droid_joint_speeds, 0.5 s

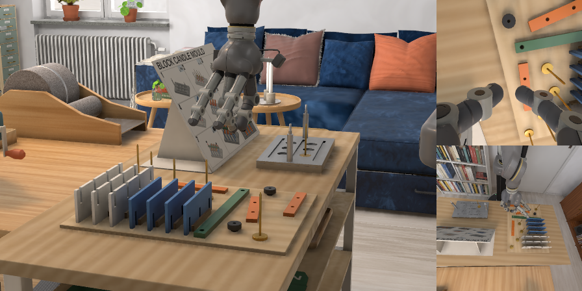R joints 19 23 34 110 -26 58 -79, 552 111 937, 1 9 -100, 13 99 9, 14, tips 0 -19 176, 30 125 157, 0 18 178, -30 124 157. Torso joints 697. Camera -26 1428 1264, 41 -87 -26, -90 -43 -1

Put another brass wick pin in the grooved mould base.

[-0.44, 0.24, -0.07, -0.28, -0.17, 0.03, 0.48, 0.90, 0.000, 0.000, 0.000, 0.000, 0.000, 0.000, 0.000, 0.000, 0.000, 0.000, -0.001, 0.002, 0.000]
